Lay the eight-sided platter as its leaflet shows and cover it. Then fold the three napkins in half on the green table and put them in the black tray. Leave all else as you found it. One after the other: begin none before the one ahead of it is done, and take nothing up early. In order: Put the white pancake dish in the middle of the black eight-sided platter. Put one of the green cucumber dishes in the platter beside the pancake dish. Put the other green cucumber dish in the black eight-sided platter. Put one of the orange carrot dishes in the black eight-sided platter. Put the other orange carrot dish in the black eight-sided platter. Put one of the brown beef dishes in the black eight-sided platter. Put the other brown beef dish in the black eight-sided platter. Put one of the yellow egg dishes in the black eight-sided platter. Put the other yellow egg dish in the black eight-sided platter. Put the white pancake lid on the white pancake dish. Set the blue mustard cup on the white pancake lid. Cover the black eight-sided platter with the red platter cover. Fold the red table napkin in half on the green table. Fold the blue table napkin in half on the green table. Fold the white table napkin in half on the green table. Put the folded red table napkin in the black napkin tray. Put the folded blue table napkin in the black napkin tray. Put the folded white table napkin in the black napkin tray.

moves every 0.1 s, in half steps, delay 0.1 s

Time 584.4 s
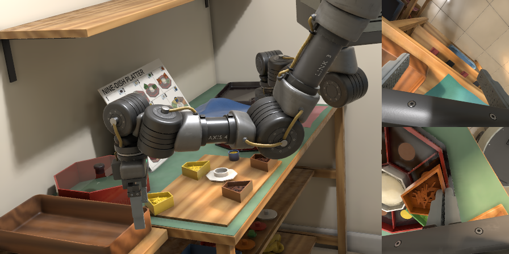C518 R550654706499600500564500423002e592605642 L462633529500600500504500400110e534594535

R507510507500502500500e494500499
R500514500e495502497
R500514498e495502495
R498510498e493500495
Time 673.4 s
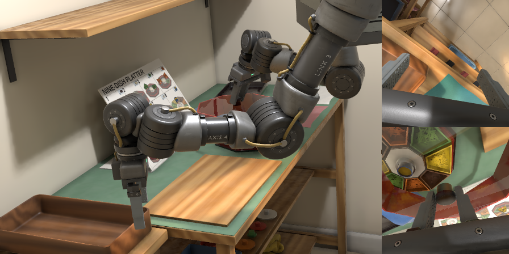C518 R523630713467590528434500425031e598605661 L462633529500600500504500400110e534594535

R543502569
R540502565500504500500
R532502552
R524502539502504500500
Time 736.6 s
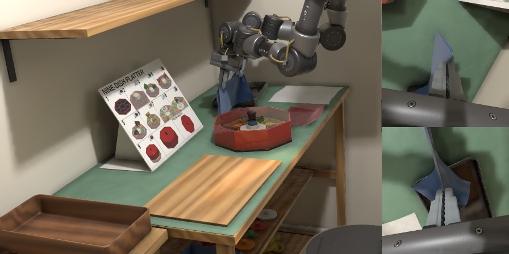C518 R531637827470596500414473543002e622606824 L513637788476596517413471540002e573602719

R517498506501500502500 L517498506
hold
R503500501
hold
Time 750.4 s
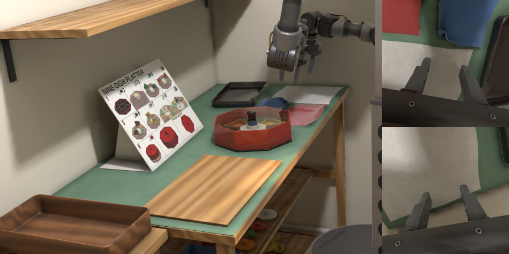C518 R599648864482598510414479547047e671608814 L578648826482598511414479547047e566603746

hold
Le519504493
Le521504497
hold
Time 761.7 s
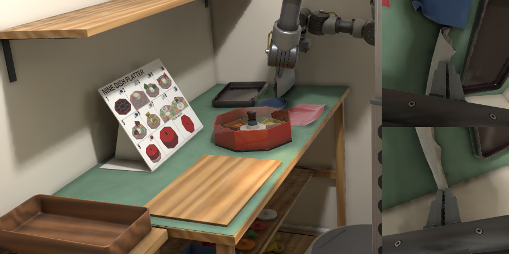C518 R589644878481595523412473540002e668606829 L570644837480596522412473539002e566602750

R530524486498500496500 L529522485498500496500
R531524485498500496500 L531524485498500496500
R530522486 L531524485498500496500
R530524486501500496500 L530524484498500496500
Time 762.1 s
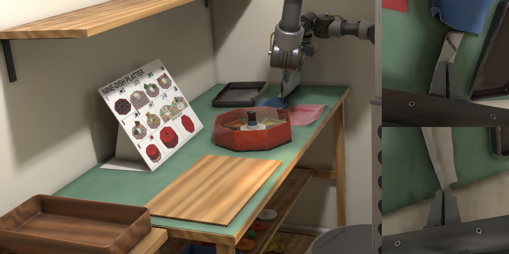C518 R596650874483596521412476540002e673607825 L577650834483596521412476540002e568603748

R530524486499500494500 L529522485498500496500
R530524486 L529522485498500496500
R530524486498502496500 L529524485498500496500
R528522487498502496500 L529524485498500496500
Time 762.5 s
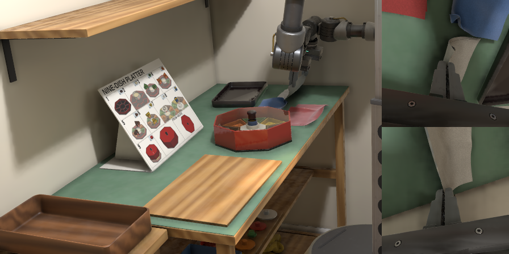C518 R602655871486597520411479540002e678607823 L583655831486597519411479540002e569604746

R528524487498500496500 L526524486498500496500
R525524490498500496500 L525522488498500496500
R525524490499500494500 L525522488498500496500
R524522489499500494500 L525522488498502496500
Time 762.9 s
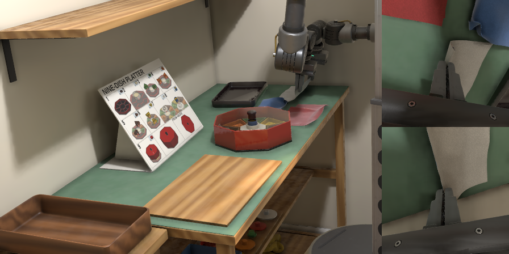C518 R608659869488598518411482541002e682607820 L589659828488598518410482541002e571604744

R525522488499500494500 L522524488498502496500
R525522488 L523522486498500496500
R524520489499500497500 L522518488498500496500
R523516491499500497500 L522516488499500497500
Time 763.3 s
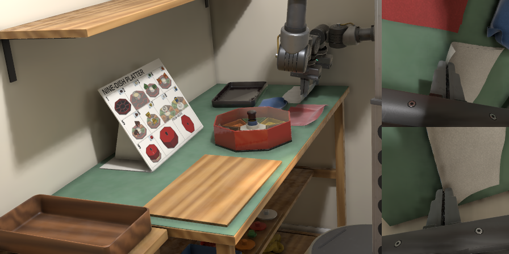C518 R613664866492598517410485541002e685607819 L594664826491598517410485542002e573605743

R520512491 L518512490
R516510494 L514508493
R510506495 L510506495
R507502497 L508504495
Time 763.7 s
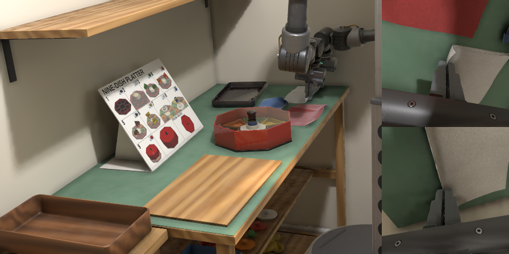C518 R617667865493598517410486541002e689607818 L598667824492598516410486542002e574605743

hold
hold
hold
R502500501500500500504 L500500500498500499504
hold
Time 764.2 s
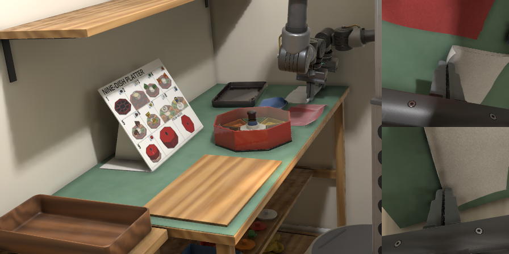C518 R618667864493598517410486541002e689607817 L599667823492598516410486542002e574605743

R500500500500500500507 L500498500500500500507
hold
R500498500500500500509 L499498502500500500509
L497498501
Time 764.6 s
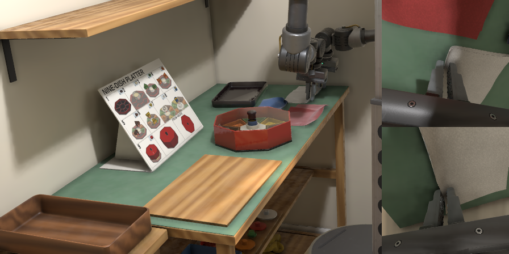C518 R618667864493598517410486541008e689607817 L599667823493598516410486542008e574605743

R500498500500500500508 L500496500500500500508
R498496499 L500494500
R498490499500502500504 L500490500500500500504
R498484499 L499484497
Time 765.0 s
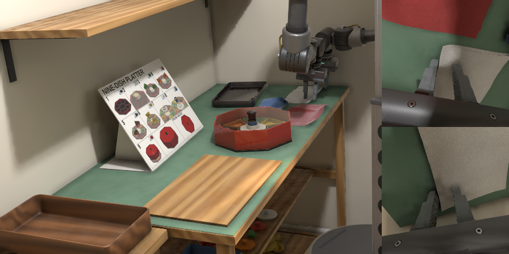C518 R618667864493598517410486541025e689607817 L598666824493598516410487542025e575605743

R499476497 L499474494502500501500
R499466494 L497466493
R494462487501500503500 L492462487501502503500
R486462477499502504500 L480462480498504503500
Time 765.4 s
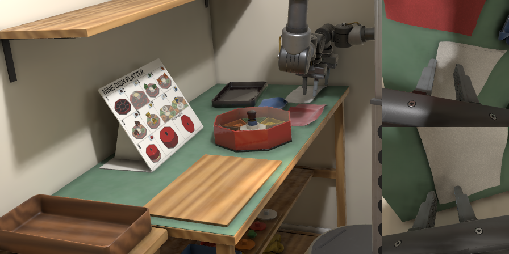C518 R618662864493598517410486542029e690606818 L598661823492598517410486542029e574606741

R476468463498506503503 L461466468496508502503
R462472449496510502500 L446472455495510504500
R451476437493512503504e477502516 L435480446493512503504
R446478429492514505500e467504510 L430482442493512503500
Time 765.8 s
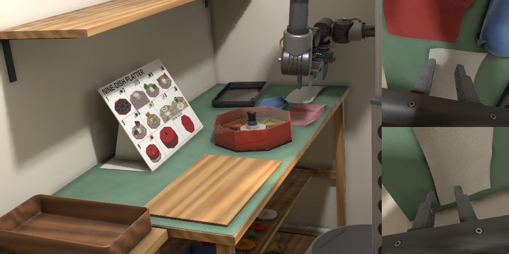C518 R614656858491598517412485545030e691606821 L593655818492598516412485545032e574607734

R444480425492514505500e463504509 L427482440492514505500
R445480426492514505500 L428480439494514506500
R446480429492512505503 L430480442494512506500
R452484438493512503500 L437484450494510506500
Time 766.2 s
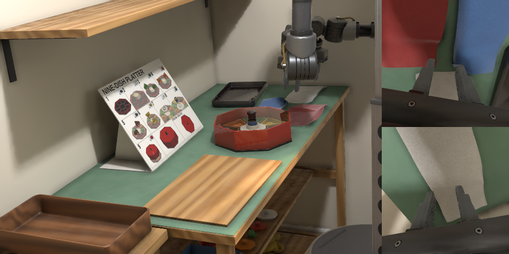C518 R602651842490599512418485555033e684607824 L577650804490599512418485555034e577608722

R461488450495510504500 L450488460495510504503
R474490466496506502500 L465492473496508502500
R486494481 L481494485
R495498492499502502500
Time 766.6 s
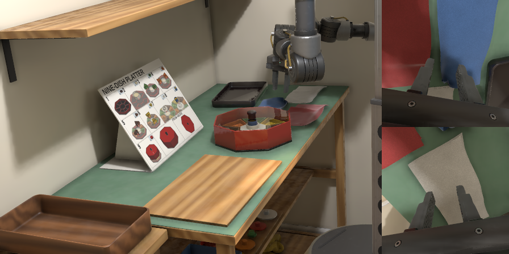C518 R594648832488599510422485561036e677607825 L566648796489599509422486561037e580607715

hold
R500500500500500500500 L500500500
hold
hold
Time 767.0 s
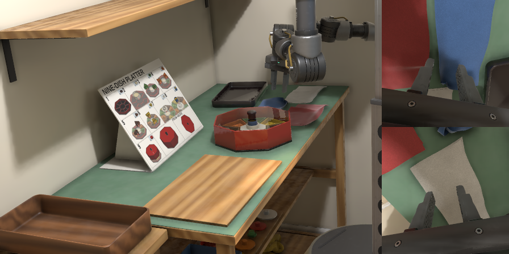C518 R593648831488599510423485562036e676607825 L565647795488599509423485561037e580607715

hold
B499500501
B493500511
B482500528
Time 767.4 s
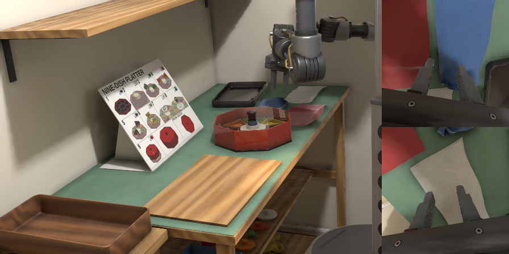C518 R593648831488599510423485561036e676607825 L565647795488599509422485561037e580607715

B470499550
L504498491 B462497567
R504496491 B460497572
R501498496 B464497564
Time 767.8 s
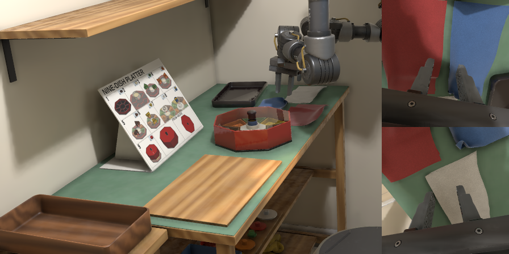C518 R594648819487599508417485554036e677607821 L569648781488599508417486554037e592607702

B474498548
L497502509 B486498529
hold
R497502506 L496502507
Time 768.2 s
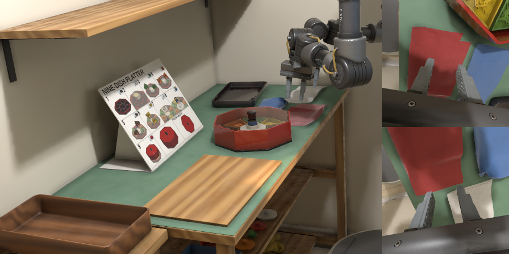C518 R594647803486599507411484542036e676607817 L575647762486599506410485542037e607607687

hold
R501500499
L503498497
hold
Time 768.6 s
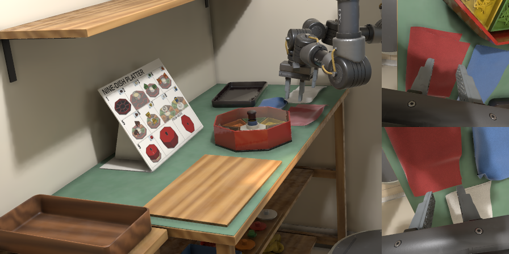C518 R593648803486599507410485542036e676607817 L574648762487599506410485542037e607607688

hold
hold
R504504496499500499500 L503504497 B500500500
R513510493499500499497 L510510493499500499500
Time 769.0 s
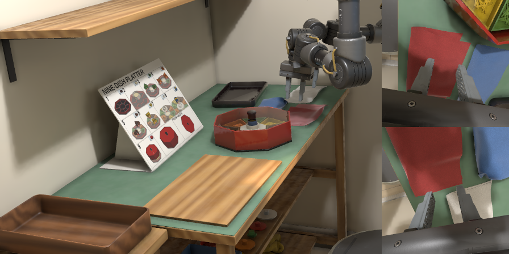C518 R594648803486599507411485542036e676607817 L575648762487599506410485542037e607607688

R523518486497500494500 L520520489497500494500
R530526482497500491500 L527528485497500491500
R536532477496500490496 L533536482496500490500
R539536477495500491497 L534540478496500490500
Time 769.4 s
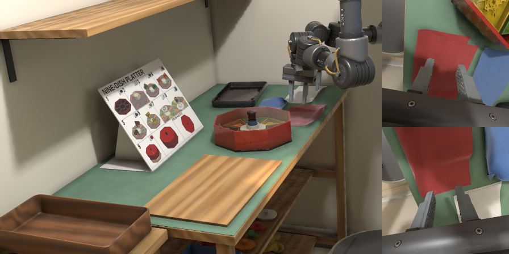C518 R598651801490599505410489542033e678607815 L578651760490599505410489542037e610607686

R539538477495500491500 L534540481496500490500
R534538481495500491500 L529538484495500491500
R523538486497500491500 L519536491496500493500
R514536492497500491500 L511534495497500494500
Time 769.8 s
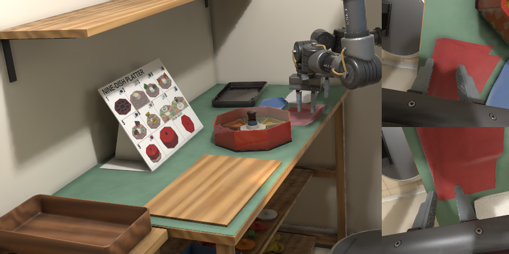C518 R605659796496600501410496542030e683607811 L585659757497600502410496542037e614607684

R507530496 L506530497499500496500
R504524499 L503522497
R503516500 L501514499
R500510500 L500510500
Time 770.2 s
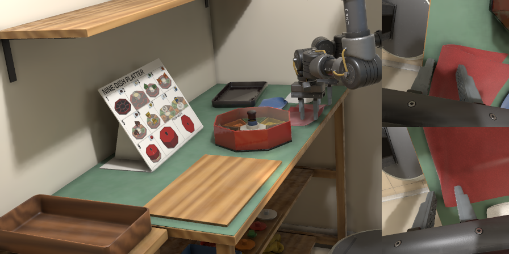C518 R607665795500600500409500543030e684607808 L586665756500600500409500542037e615607684

hold
hold
hold
hold
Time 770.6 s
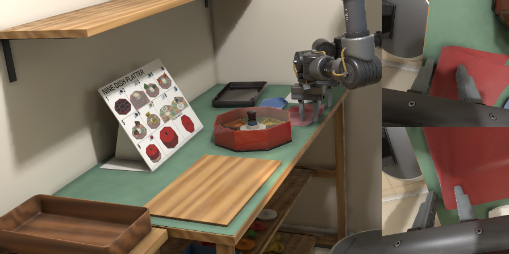C518 R607667795500600500409500543030e684607807 L586667756500600500410500543037e614607684

hold
R500502500
L500502500
R500504500 L500504500
R500504500 L500504500
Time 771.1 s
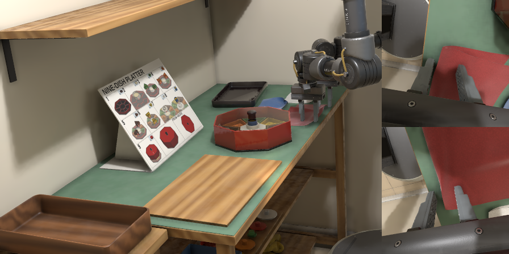C518 R607667795500600500409500543030e684607807 L586667756500600500409500543037e614607684

R501504499 L500504500
R500504500 L500504500
R500506500 L501504499
R500506500 L501506499
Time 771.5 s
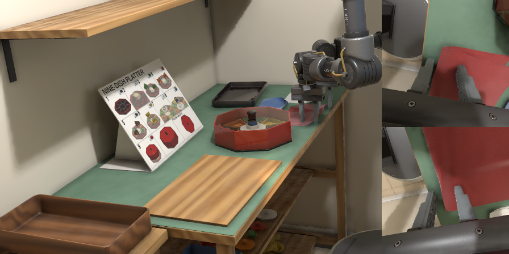C518 R607668795500600500409500543030e684607807 L586668756500600500410500543037e614607684

R500504500499500499496 L500504500499500499494
R500504500
hold
hold
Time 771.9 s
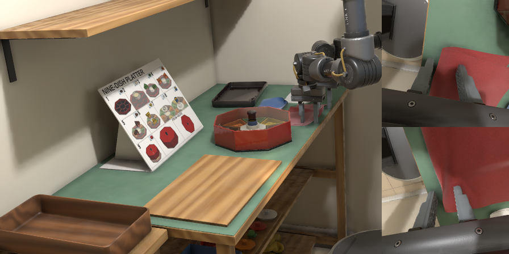C518 R607669795500600500410500543026e684608806 L586668756500600500409500543031e614607684

R503504500500500500495 L500502500500500500493
hold
L501504499
hold
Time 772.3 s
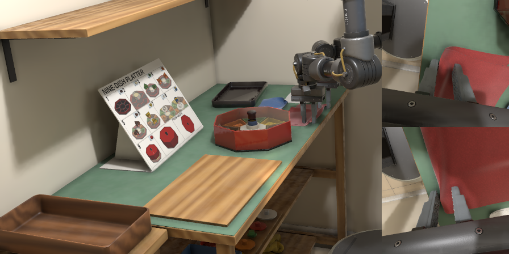C518 R607669795499600500409500542022e684607807 L586669756500600500410500543024e614607684

R503504500499500499495 L500504500500500500494
hold
L501504499
hold
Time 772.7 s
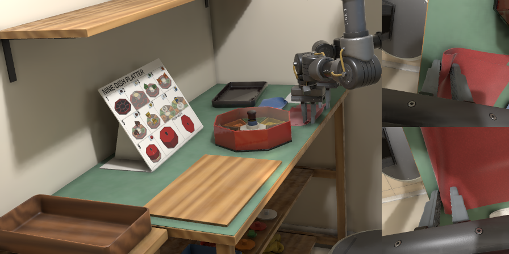C518 R607669795499600500409500542017e684607806 L586669756500600500409500543018e613607684

R501504499501502499496 L501504499500500500494
hold
hold
hold
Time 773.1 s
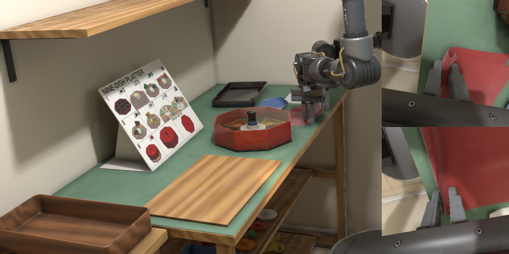C518 R607669795499600501410499543013e684608807 L586669756499600500409499542013e613607683

R504504499499500499493 L501502499500502497494
R504504499499500499493 L501504499500502497494
L501504499499500499500
L500504497
